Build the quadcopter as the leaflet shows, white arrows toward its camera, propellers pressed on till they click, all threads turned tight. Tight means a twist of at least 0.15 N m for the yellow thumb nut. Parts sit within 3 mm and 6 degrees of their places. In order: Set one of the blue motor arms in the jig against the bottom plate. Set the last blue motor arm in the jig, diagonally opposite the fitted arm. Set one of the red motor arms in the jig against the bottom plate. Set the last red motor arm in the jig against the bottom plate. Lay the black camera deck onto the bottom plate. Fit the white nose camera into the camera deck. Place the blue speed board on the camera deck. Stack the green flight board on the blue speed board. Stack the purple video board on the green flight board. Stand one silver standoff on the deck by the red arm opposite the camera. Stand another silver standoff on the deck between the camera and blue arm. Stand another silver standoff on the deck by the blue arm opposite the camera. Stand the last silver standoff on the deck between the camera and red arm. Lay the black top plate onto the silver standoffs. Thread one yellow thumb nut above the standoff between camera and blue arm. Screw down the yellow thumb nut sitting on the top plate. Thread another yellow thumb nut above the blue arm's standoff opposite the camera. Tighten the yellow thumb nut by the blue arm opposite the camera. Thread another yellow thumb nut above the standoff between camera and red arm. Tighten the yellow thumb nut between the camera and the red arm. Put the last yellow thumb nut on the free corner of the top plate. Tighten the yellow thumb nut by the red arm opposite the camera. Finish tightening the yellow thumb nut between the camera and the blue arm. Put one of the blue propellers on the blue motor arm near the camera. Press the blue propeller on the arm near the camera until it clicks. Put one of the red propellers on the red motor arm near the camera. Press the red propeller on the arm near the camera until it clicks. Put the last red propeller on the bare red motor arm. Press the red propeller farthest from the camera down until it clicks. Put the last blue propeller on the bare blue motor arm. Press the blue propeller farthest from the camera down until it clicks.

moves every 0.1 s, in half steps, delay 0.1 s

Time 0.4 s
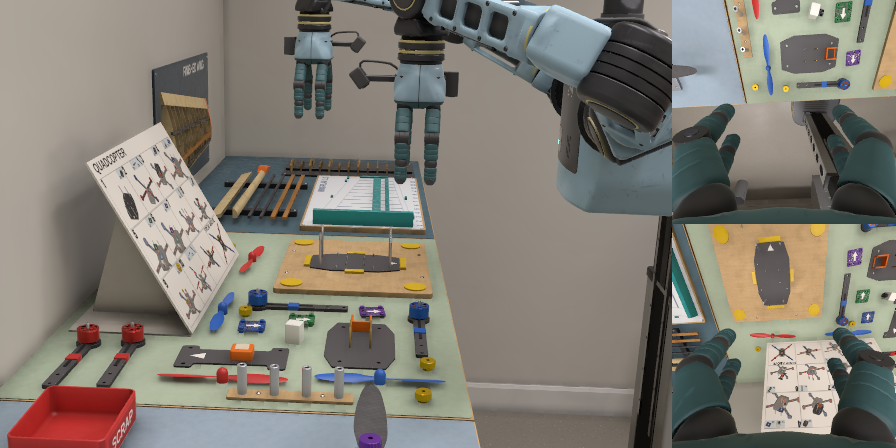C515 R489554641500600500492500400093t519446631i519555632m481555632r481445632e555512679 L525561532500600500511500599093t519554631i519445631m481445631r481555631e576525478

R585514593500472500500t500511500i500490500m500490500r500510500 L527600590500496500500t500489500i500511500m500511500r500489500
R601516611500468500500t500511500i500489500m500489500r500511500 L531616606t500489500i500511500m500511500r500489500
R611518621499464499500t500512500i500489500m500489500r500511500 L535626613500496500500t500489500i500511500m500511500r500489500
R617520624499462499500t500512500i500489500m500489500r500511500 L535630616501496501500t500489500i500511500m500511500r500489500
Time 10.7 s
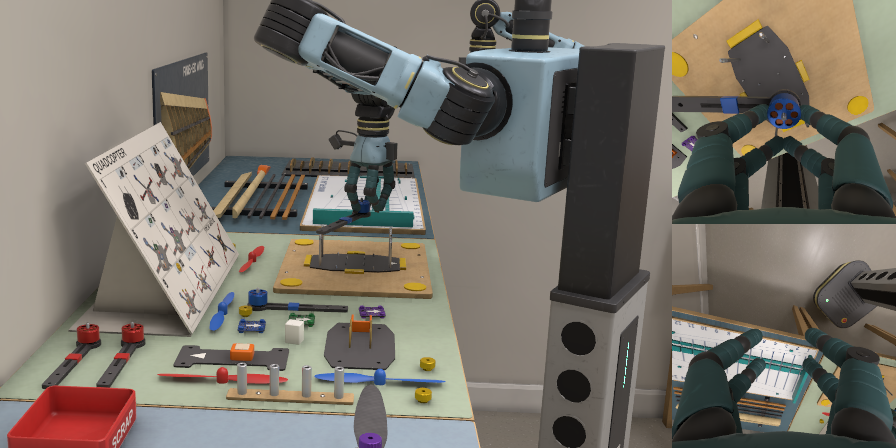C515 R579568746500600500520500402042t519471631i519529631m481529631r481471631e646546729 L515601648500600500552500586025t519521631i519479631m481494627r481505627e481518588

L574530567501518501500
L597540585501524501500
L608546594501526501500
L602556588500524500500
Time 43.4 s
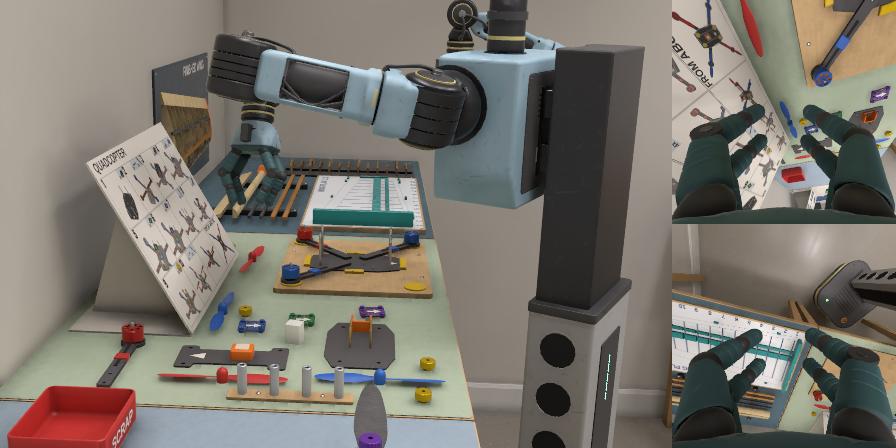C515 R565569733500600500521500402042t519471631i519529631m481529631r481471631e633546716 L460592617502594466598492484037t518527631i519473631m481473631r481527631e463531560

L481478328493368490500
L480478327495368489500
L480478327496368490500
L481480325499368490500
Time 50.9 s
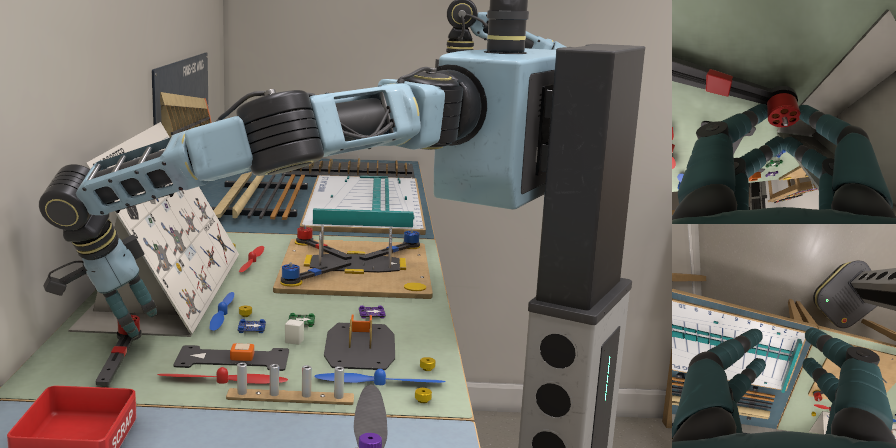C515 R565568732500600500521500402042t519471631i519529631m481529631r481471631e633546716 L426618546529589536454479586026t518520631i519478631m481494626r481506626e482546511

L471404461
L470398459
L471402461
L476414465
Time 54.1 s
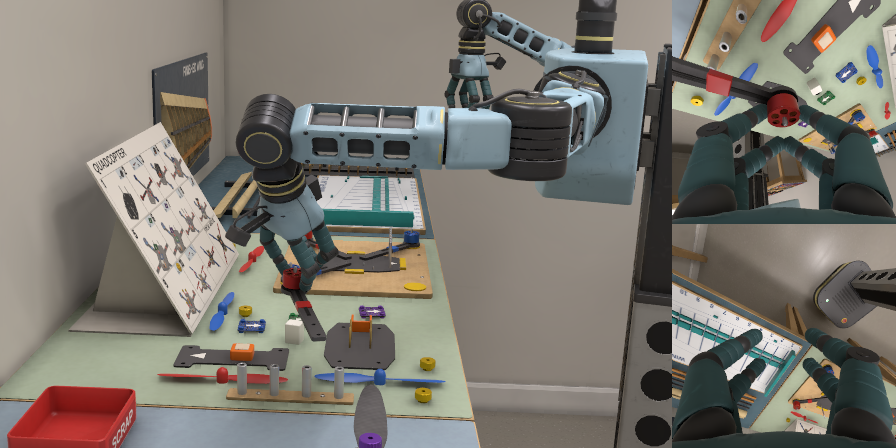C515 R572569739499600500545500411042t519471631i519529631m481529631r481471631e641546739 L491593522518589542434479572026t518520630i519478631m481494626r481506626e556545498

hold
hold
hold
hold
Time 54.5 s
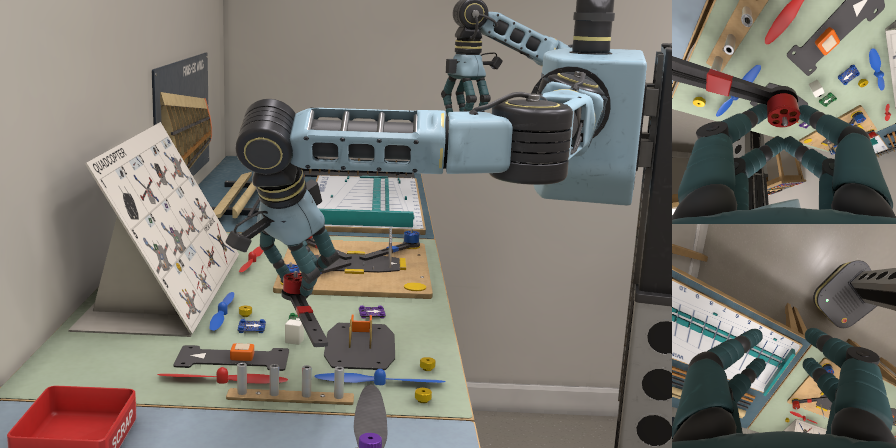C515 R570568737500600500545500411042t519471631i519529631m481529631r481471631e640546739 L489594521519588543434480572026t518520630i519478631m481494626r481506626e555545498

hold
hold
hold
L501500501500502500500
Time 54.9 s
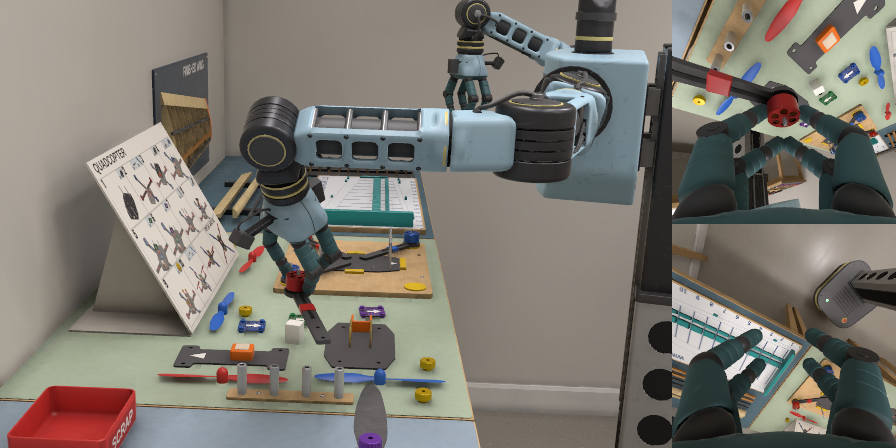C515 R571568738500600500545500411042t519471631i519529631m481529631r481471631e641546739 L489593522519589543434479572026t518520630i519478631m481494626r481506626e556545498

L509502516500514500500
L519506535500532500500
L533514567500558500500
L544520596499584499500
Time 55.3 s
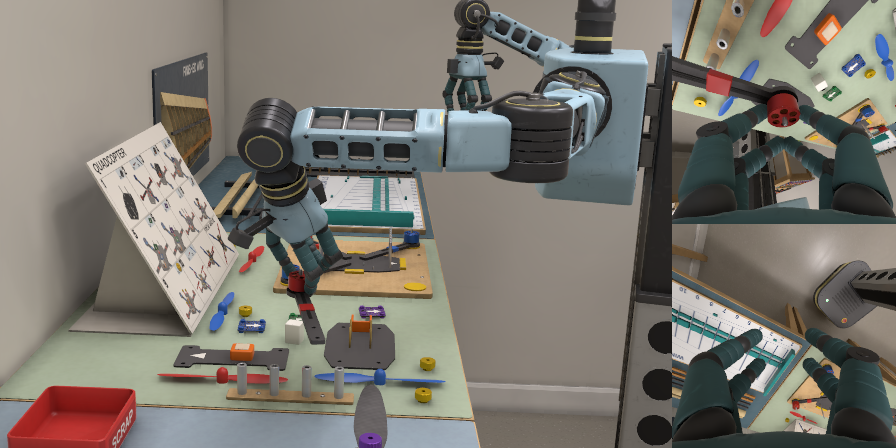C515 R571568738500600500545500411042t519471631i519529631m481529631r481471631e641546739 L492595526525589539445479581026t518520630i519478631m481494626r481506626e554544499

L554526622499608499500t500485495
L562530639500622497500
L569532646500628497500
L572534649500630497500e413488562
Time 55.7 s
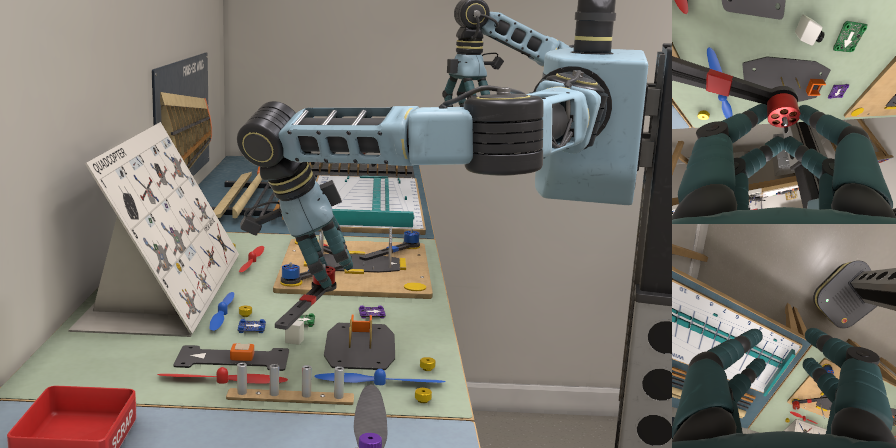C515 R571568738500600500545500411042t519471631i519529631m481529631r481471631e641546739 L501600547544589515506481598026t518520630i519478631m481494626r481506626e545543504

L573534651500632497500e403482581
L573534651501632499500e397484600
L575534649500632500500
L578534649500632500500
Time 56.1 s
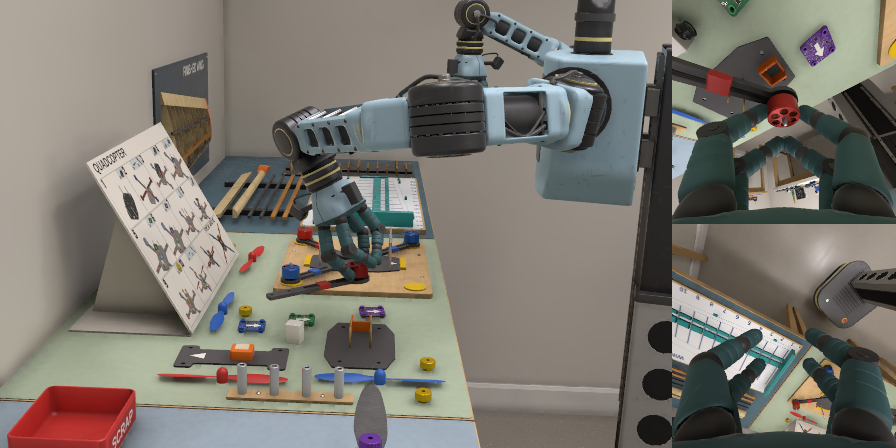C515 R571568738500600500545500411042t519471631i519529631m481529631r481471631e641546739 L513606571543588479572482567026t518520630i519478631m481494626r481506626e528541519

L579534648500632500500
L579534648500632500500
L576536642500626500500e445508684
L573536629503616500500
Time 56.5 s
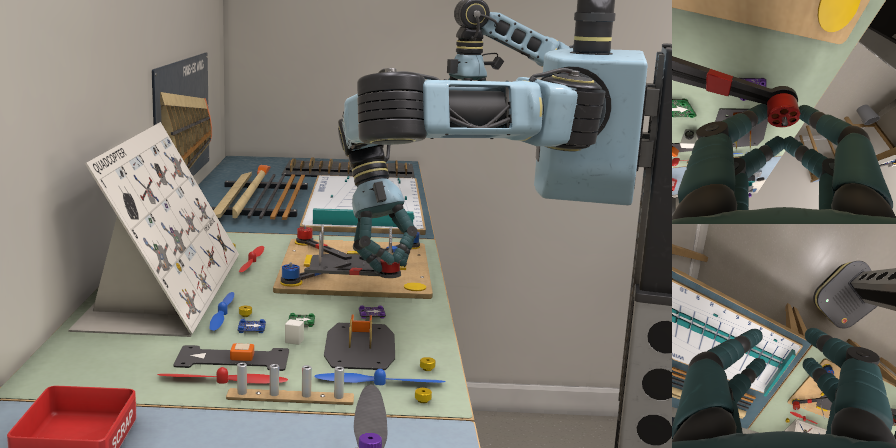C515 R571569738500600500545500411042t519471631i519529631m481529631r481471631e641546739 L525611595516587454598482500026t518520630i519478631m481494626r481506626e515542547

L555536596503588500500
L538534563503558500500
L519524532503530500500
hold
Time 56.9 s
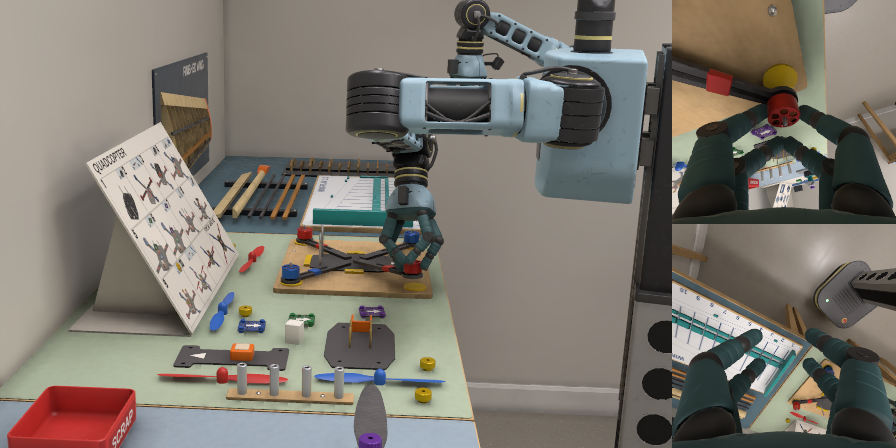C515 R571569738500600500545500411042t519471631i519529631m481529631r481471631e641545739 L532617608497587451590482461026t518520630i519478631m481494626r481506626e513544565

Lt500486496
hold
Li500530486
hold
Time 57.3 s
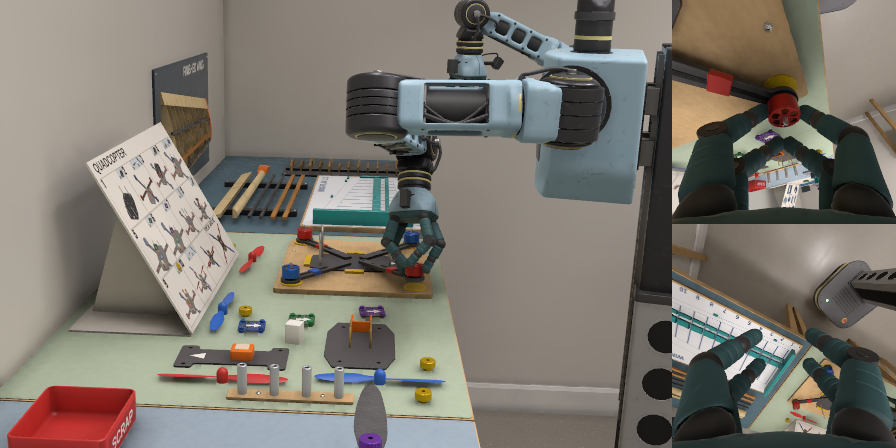C515 R571569738500600500545500411042t519471631i519529631m481529631r481471631e641545739 L532618609496588452590482459026t518521631i519479631m481494626r481506626e513545566

hold
hold
L500500494
hold
hold
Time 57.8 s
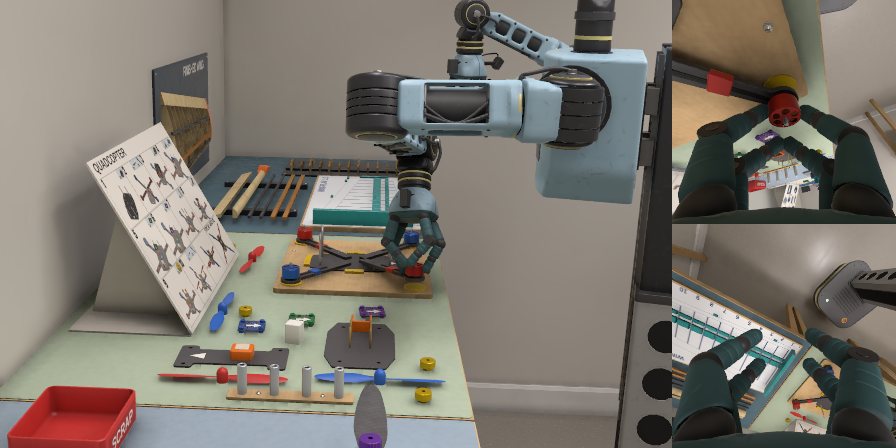C515 R571569738500600500545500411042t519471631i519529631m481529631r481471631e641545739 L532618609496588452590482459026t518521631i519479631m481494626r481506626e513545566

L500500497
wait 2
L502502496507500502500
L503502494511500500500
L503504494511500500500
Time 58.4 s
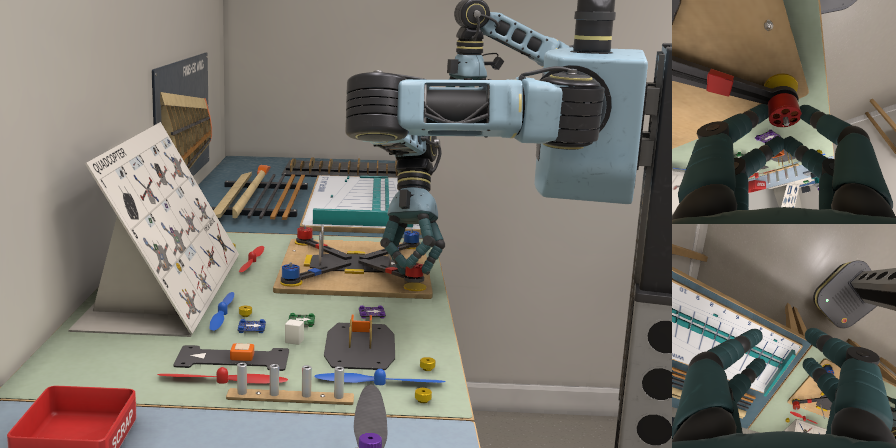C515 R571569738500600500545500411042t519471631i519529631m481529631r481471631e641545739 L532618609496588453590483459026t518521631i519479631m481494626r481506626e513545564

L502504496
L501508499
L501512499
L501514499
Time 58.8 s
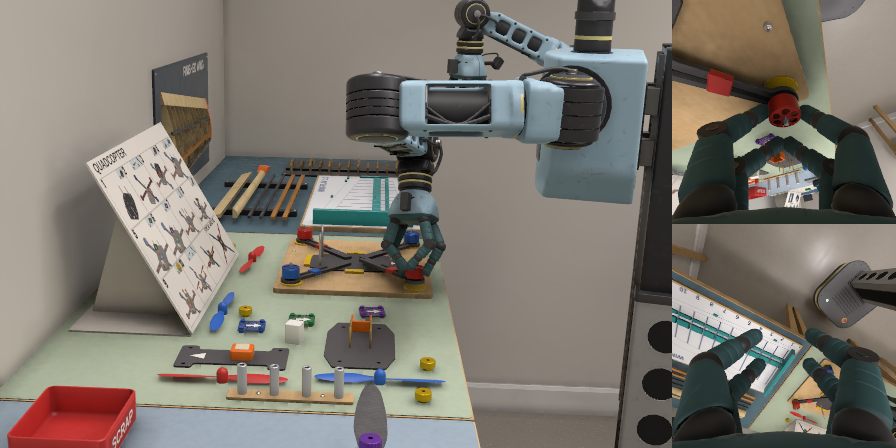C515 R571569738500600500545500411042t519471631i519529631m481529631r481471631e641545739 L532620608496590457590484458026t518521631i519479631m481494626r481506626e513545563

L501512499
hold
hold
hold
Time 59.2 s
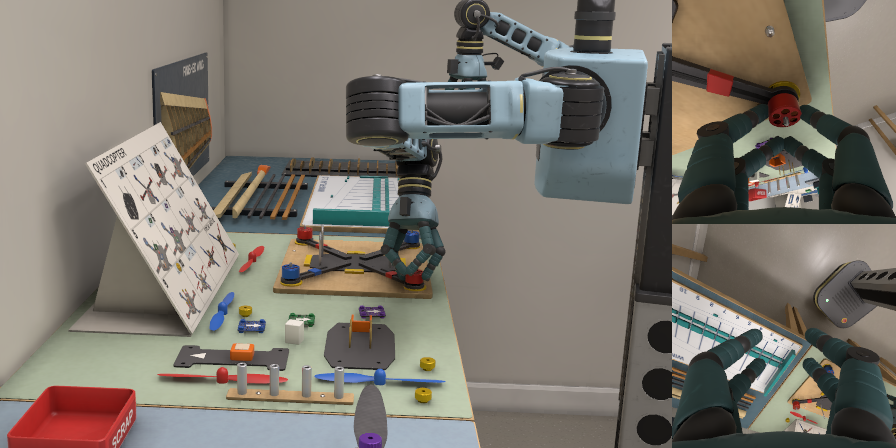C515 R571569738500600500545500411042t519471631i519529631m481529631r481471631e641545739 L532621608496590457590484458026t518521631i519479631m481494626r481506626e513546563

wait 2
Lt500492498i500515495m500505498r500495498
L502498496t500499500i500499500m500501500r500501500
L502496496t500502500i500498500m500498500r500502500
L500492497t500504500i500496500m500496500r500504500
L500482497t500507500i500495500m500487502r500512502
L501474499t500507500i500495500m500485503r500515503
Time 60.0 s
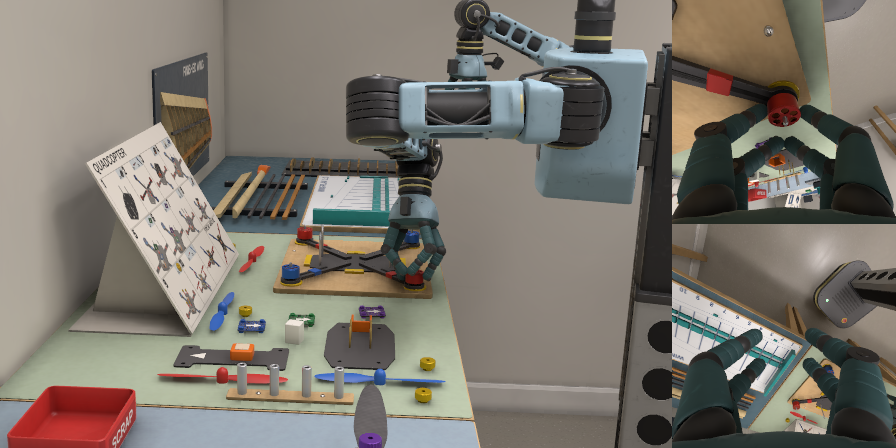C515 R571569738500600500545500411042t519471631i519529631m481529631r481471631e641545739 L532620608496590457590484458032t518524631i519475631m481492627r481509627e513545563

L501476499t500502500i500498500m500485504r500514504
Lm500489503r500510503
Lr500506502
Lr500504501
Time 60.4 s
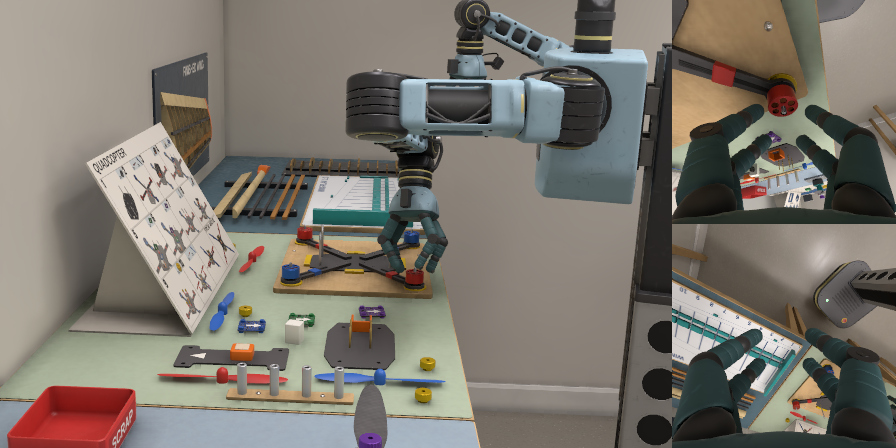C515 R571569738500600500545500411042t519471631i519529631m481529631r481471631e641545739 L532617608496590457590484458039t518528631i519472631m481476631r481524631e513544562

Lm500498500
Lr500502500
L500496494501494501500t500504500i500497500m500495500r500505500
L496490487503482500500
L491486476506458500500t500503500
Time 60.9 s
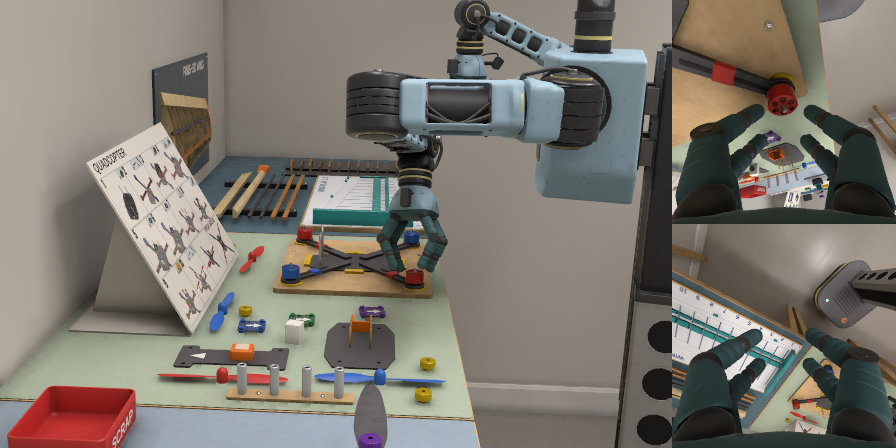C515 R571569738500600500545500411042t519471631i519529631m481529631r481471631e641545739 L532617608496590457590485460041t518529631i519472631m481472631r481528631e513544561

L483486461510428502500
L475490447513400505500
L471492437514382506500
L469496433514372509500
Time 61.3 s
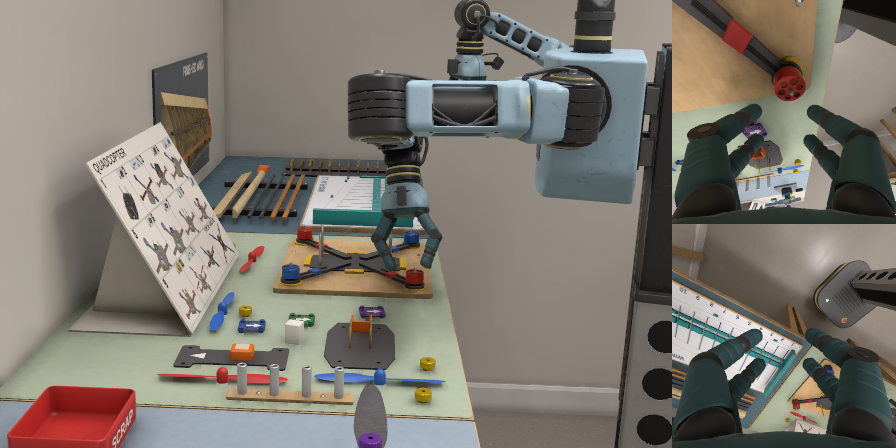C515 R571569738500600500545500411042t519471631i519529631m481529631r481471631e641546739 L529615602512593464599487500045t518531631i519470631m481469631r481530631e515544545

L471498431512368510500e551500367
L471500431510368513500e563500372
L472500430505368514500e573500379
L474500431504368516500e580504389
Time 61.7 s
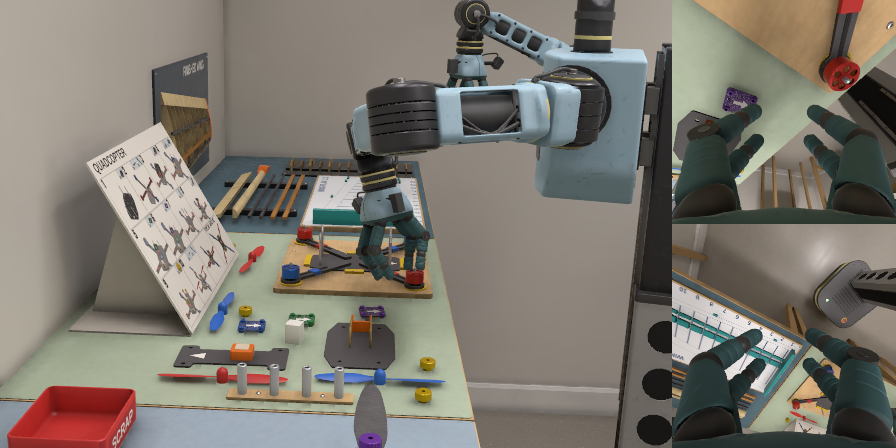C515 R571569738500600500545500411042t519471631i519529631m481529631r481471631e641545739 L524614592525596487573490567045t518531631i519470631m481469631r481530631e525544523

L474500431501368516500e585504403
L474500434497368517500e586502413
L474500434494368517500
L475502436491368517500
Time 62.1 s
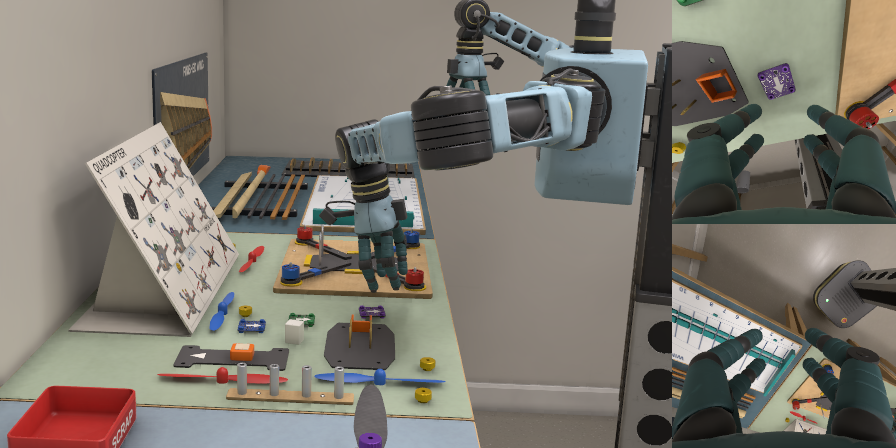C515 R571568738500600500545500411042t519471631i519529631m481529631r481471631e641546739 L519615581519598505507493600045t518531631i519470631m481469631r481530631e539545508

L475502436488368514500
L475502436486366511500
L475502436486366508500
L474504437484370507500
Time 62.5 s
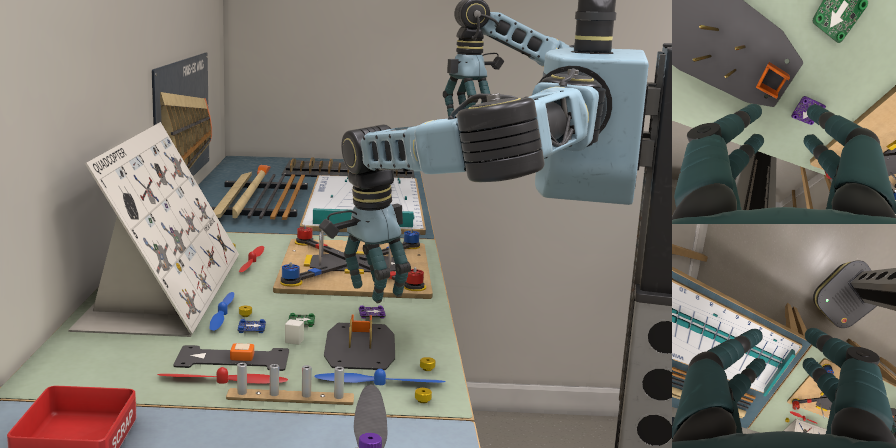C515 R571568738500600500545500411042t519471631i519529631m481529631r481471631e641546739 L514615570506599509436497577045t518531631i519470631m481469631r481530631e550546501

L475508441484376504500
L477510450484396501500
L486516464489424500500
L492516477493454498500
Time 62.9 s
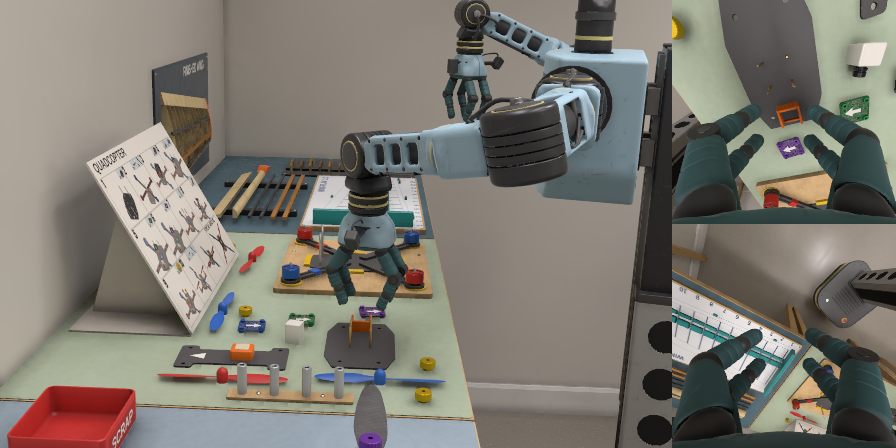C515 R571568738500600500545500411042t519471631i519529631m481529631r481471631e641545739 L510616561500600502402500520045t518531631i519470631m481469631r481530631e554546499

L498510489497478500500
hold
hold
L503500500
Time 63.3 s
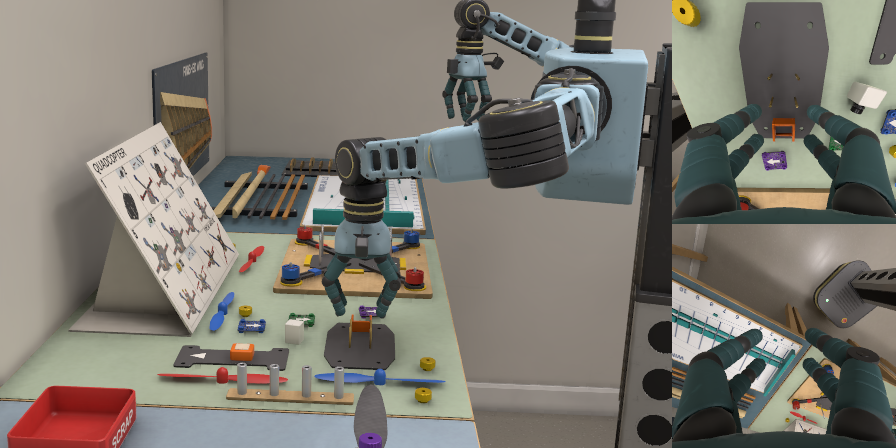C515 R571568738500600500545500411042t519471631i519529631m481529631r481471631e641546739 L509618559500600500400500505045t518531631i519470631m481469631r481530631e554546499

hold
L503502500500500500500
L503512500
L501524501
L501536501
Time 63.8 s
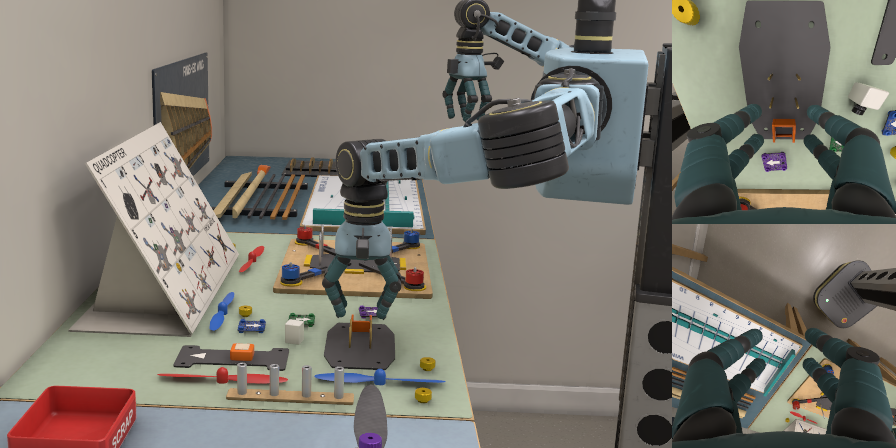C515 R571568738500600500545500411042t519471631i519529631m481529631r481471631e641546739 L509620559500600500400500505045t518531631i519470631m481469631r481530631e553546499

L503542500
L503538500
L501528499
L501516499
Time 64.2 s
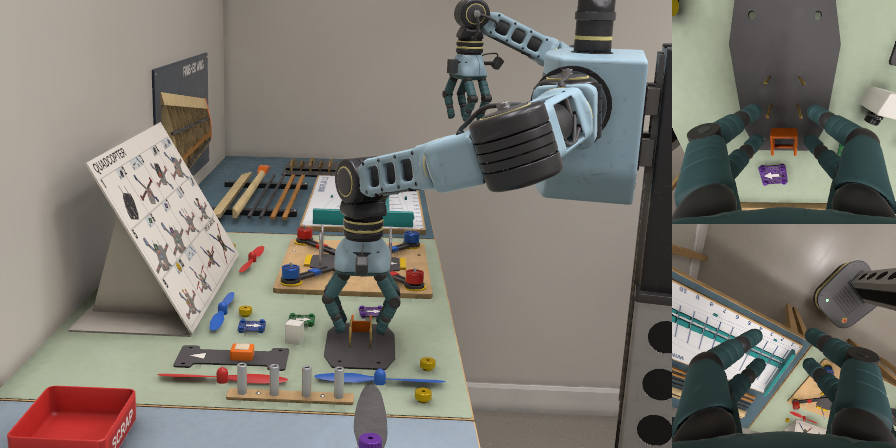C515 R571568738500600500545500411042t519471631i519529631m481529631r481471631e641546739 L509626559501600500400501505045t518531631i519470631m481469631r481530631e551547500

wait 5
L503498500
hold
hold
L501500501
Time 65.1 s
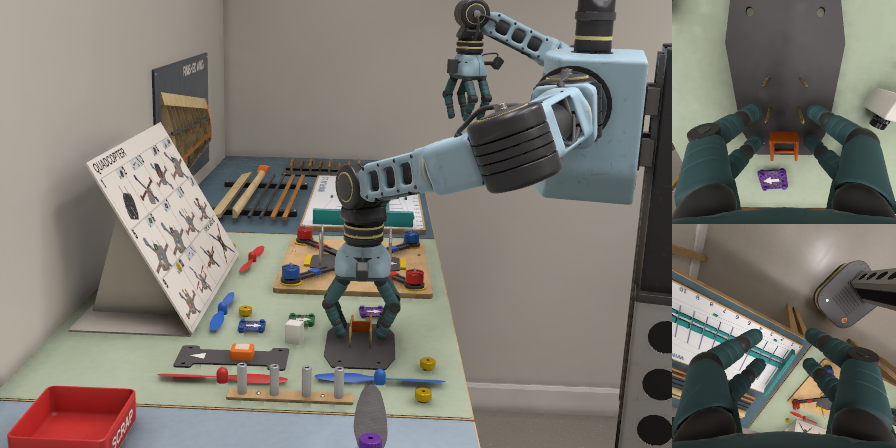C515 R571568738500600500545500411042t519471631i519529631m481529631r481471631e641546739 L509627559500600500400500505045t518531631i519470631m481469631r481530631e551547500

hold
hold
hold
Lt500494500i500507500m500506500r500494500
Lt500488500i500512500m500512500r500488500
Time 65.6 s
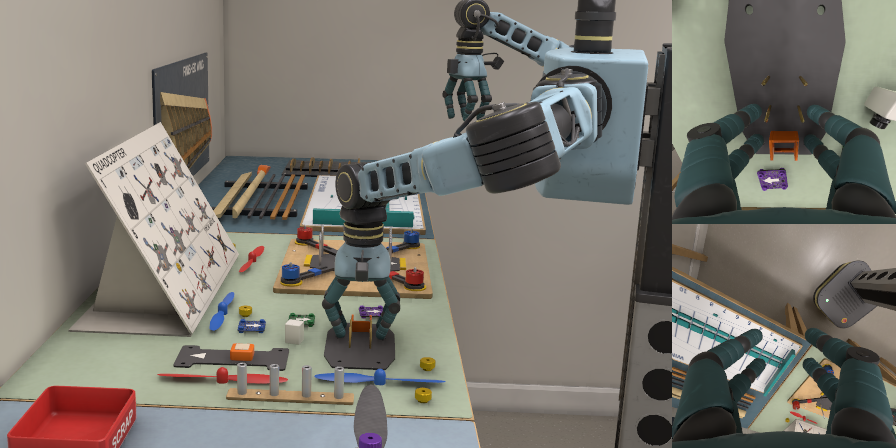C515 R571568738500600500545500411042t519471631i519529631m481529631r481471631e641546739 L509627560500600500400500505040t518528631i519472631m481471631r481528631e551547501

Lt500488500m500512500r500488500
Lt500496499i500508498m500507498r500492498
Lt500492497i500516494m500514495r500486495
Lt500486494i500525490m500523491r500478491
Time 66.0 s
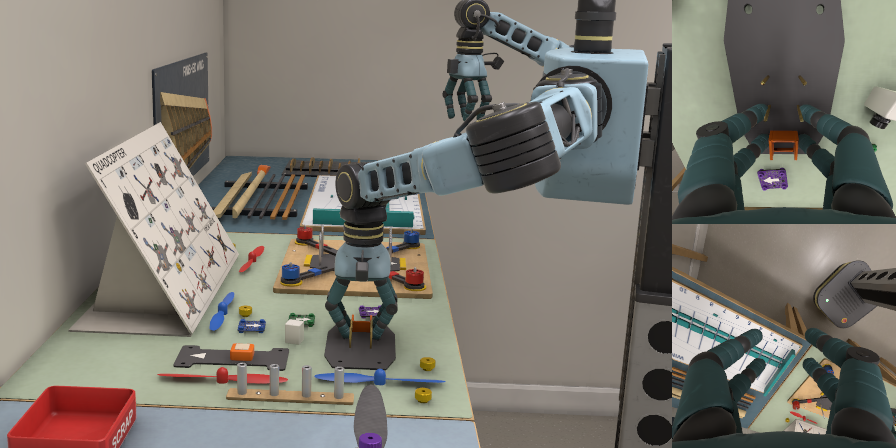C515 R571568738500600500545500411042t519471631i519529631m481529631r481471631e641546739 L509627560500600500400500505028t518523631i519478631m481478631r481522631e551547501

Lt500484494i500524490m500523491r500477491
hold
Lt501486495r500477491
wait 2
L503484500
L504468507500504500500
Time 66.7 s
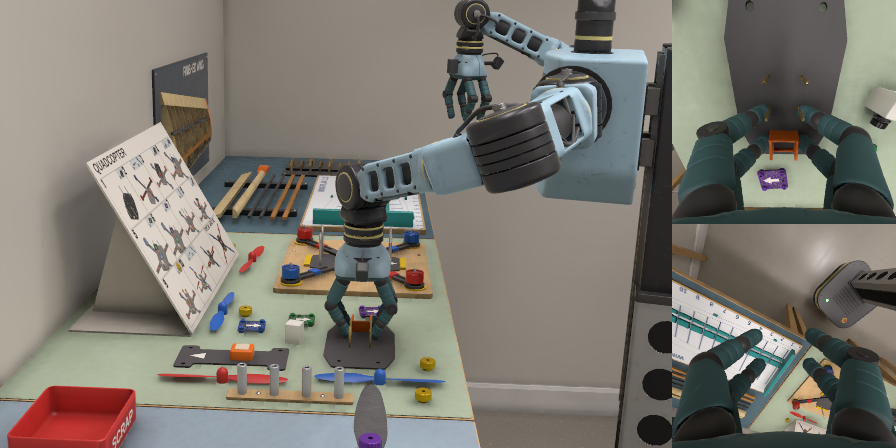C515 R571568738500600500545500411042t519471631i519529631m481529631r481471631e641546739 L509627560500600500400500505025t518521630i519479631m481479631r481521631e551547500

L505446534500518500500
L508434567500536500500e455488523
L511436608500556500500e421482547
L513446633500570500500e395478572
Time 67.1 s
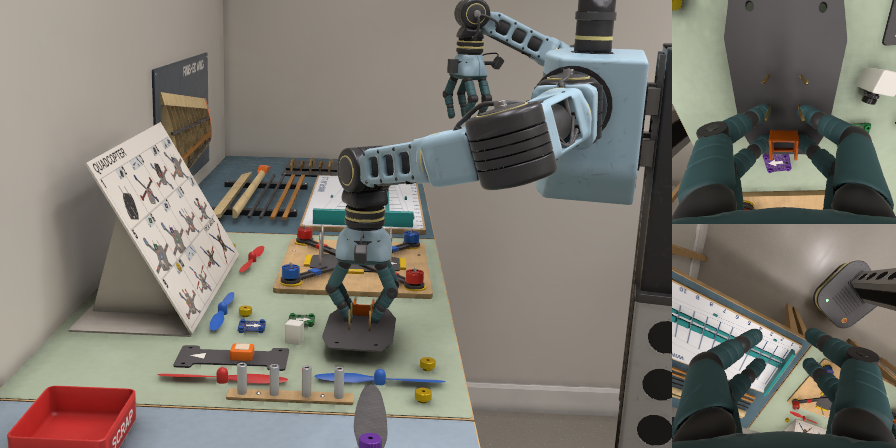C515 R571568738500600500545500411042t519471631i519529631m481529631r481471631e641545739 L510619566500600500402500517025t518521630i519479631m481479631r481521631e546546503

L515456650500578500500e387478593
L518460656500582500500e388476611
L518462659500584500500
L518462659501584499500
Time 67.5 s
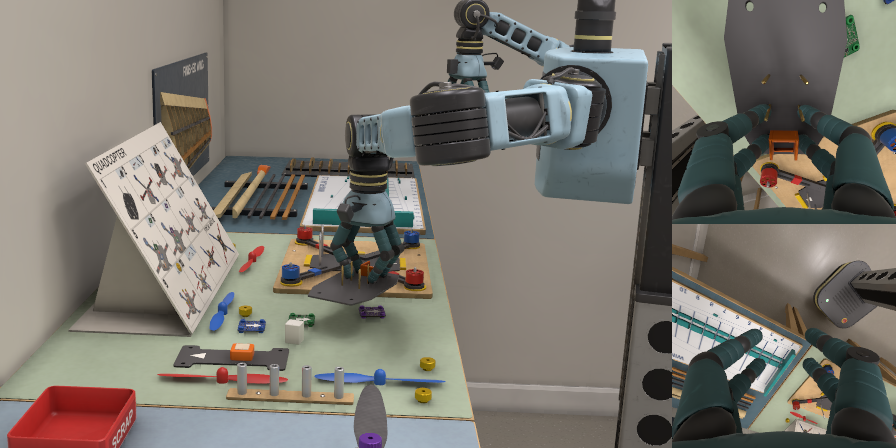C515 R571569738500600500545500411042t519471631i519529631m481529631r481471631e641546739 L512611591500600499418501558025t518521630i519479631m481479631r481521631e527542521

L518462659501584499500
L519464660503584500500
L519464660503584500500
L518468659503582500500e471484656
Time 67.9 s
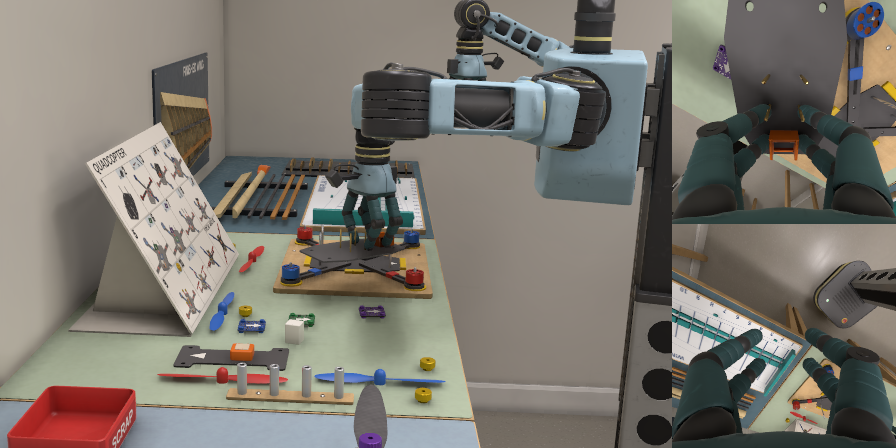C515 R571569738500600500545500411042t519471631i519529631m481529631r481471631e641546739 L515605621500600498460502592025t518521630i519479631m481479631r481521631e515539546

L517482646503576500500
L516498628503568500500
L512516588503548500500
L506528550503528500500
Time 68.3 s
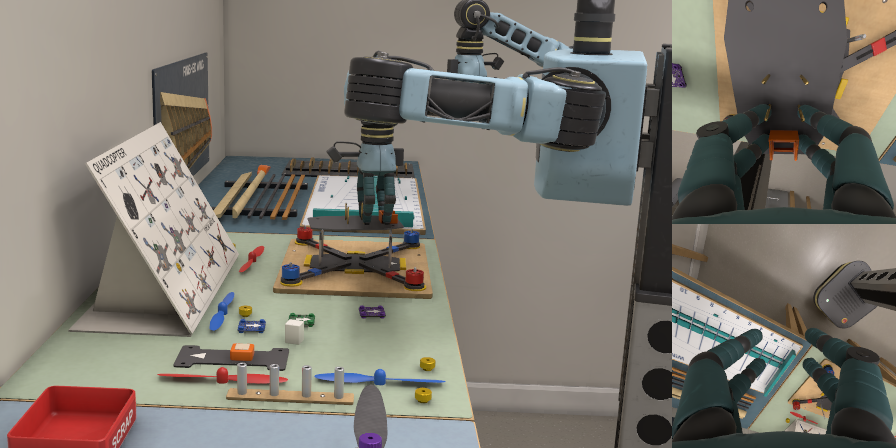C515 R571569738500600500545500411042t519471631i519529631m481529631r481471631e641546739 L517603641500600498496502600025t518521630i519479631m481479631r481521631e514539568

L501526518
hold
L501504499
hold
